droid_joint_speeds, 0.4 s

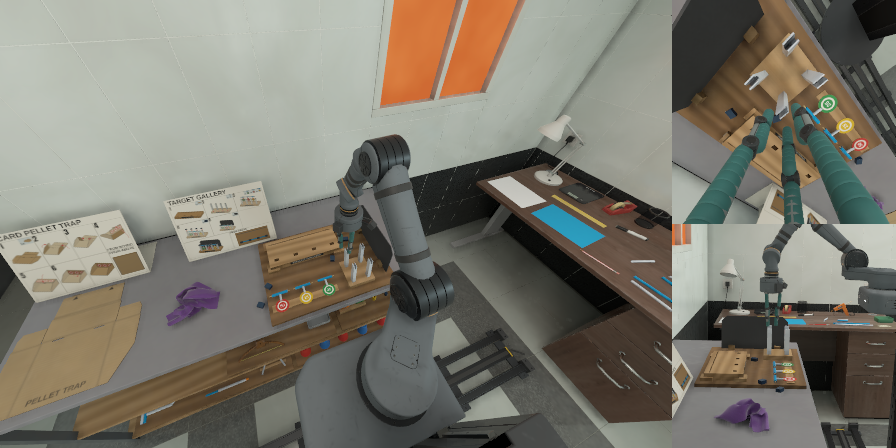R joints 43 -46 40 109 -10 36 -98, 534 -91 183, -1 0 -100, -100 -2 1, 33. Torso joints 887. Base. Camera 15 141 920, 64 -23 -73, -34 -94 0

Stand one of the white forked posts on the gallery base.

[0.01, 0.00, 0.03, 0.00, 0.02, -0.05, 0.00, 0.74, 0.000, 0.000, 0.000, 0.000]
